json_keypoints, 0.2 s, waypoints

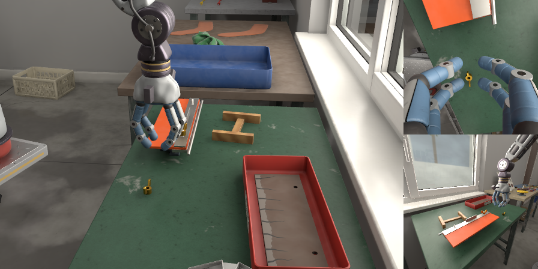R 431 -413 100, 1 0 -100, 11 -99 0, 21, tips 18 -18 146, 18 18 146, -18 19 147, -18 -19 147. Base. Camera -380 -846 532, 84 35 -42, 38 -92 0
{"arm": {"points": [429.9, -412.6, 220.2, 428.6, -392.2, 100.1, 432.9, -433.0, 100.2], "thumb": [18.1, -18.4, 146.2], "index": [18.4, 18.5, 146.4], "middle": [-18.4, 18.6, 146.6], "ring": [-18.4, -18.6, 146.9]}, "base": [0.0, 0.0, 0.000]}

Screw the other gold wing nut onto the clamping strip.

{"arm": {"points": [389.0, -413.4, 209.1, 385.9, -393.8, 89.0, 392.8, -434.7, 89.3], "index": [18.4, 18.6, 146.3], "middle": [-18.4, 18.7, 146.6], "ring": [-18.4, -18.7, 146.8]}, "base": [-0.1, 0.0, 0.000]}
